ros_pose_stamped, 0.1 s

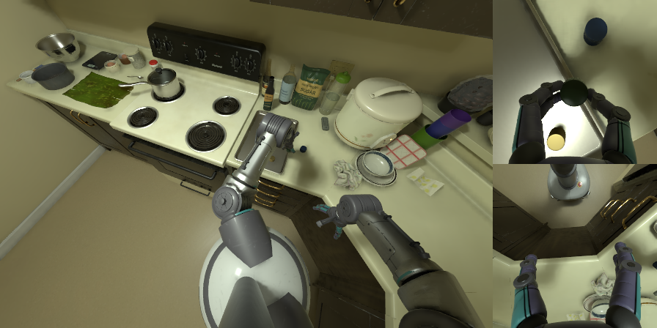R 273 41 224, 0 0 -100, 0 100 0, 83, tips 0 -50 96, 8 49 97, -8 49 97. L 399 404 60, 38 8 -92, 20 -98 0, 23, tips 0 17 96, 8 -17 96, -8 -17 97. Camera 7 60 765, 19 44 -88, 92 -40 0
right_pose: {position: {x: 0.2729, y: 0.0406, z: 0.2243}, orientation: {x: -0.001, y: 1.000, z: 0.000, w: 0.000}}
right_gripper: {position: 0.0832}
right_thumb: {thumb_x: 0.0000, thumb_y: -0.0498, thumb_z: 0.0961}
right_index: {index_x: 0.0076, index_y: 0.0490, index_z: 0.0969}
right_middle: {middle_x: -0.0076, middle_y: 0.0490, middle_z: 0.0969}
left_pose: {position: {x: 0.3994, y: 0.4041, z: 0.0604}, orientation: {x: -0.975, y: -0.096, z: -0.199, w: 0.019}}
left_gripper: {position: 0.0234}
left_thumb: {thumb_x: 0.0000, thumb_y: 0.0174, thumb_z: 0.0957}
left_index: {index_x: 0.0076, index_y: -0.0174, index_z: 0.0965}
left_middle: {middle_x: -0.0076, middle_y: -0.0171, middle_z: 0.0966}

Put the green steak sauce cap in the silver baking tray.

right_pose: {position: {x: 0.2728, y: 0.0406, z: 0.2244}, orientation: {x: -0.001, y: 1.000, z: 0.000, w: 0.000}}
left_pose: {position: {x: 0.3711, y: 0.4363, z: 0.0480}, orientation: {x: -0.975, y: -0.096, z: -0.198, w: 0.020}}
left_gripper: {position: 0.0089}
left_thumb: {thumb_x: 0.0000, thumb_y: 0.0041, thumb_z: 0.0910}
left_index: {index_x: 0.0076, index_y: -0.0070, index_z: 0.0938}
left_middle: {middle_x: -0.0076, middle_y: -0.0056, middle_z: 0.0935}
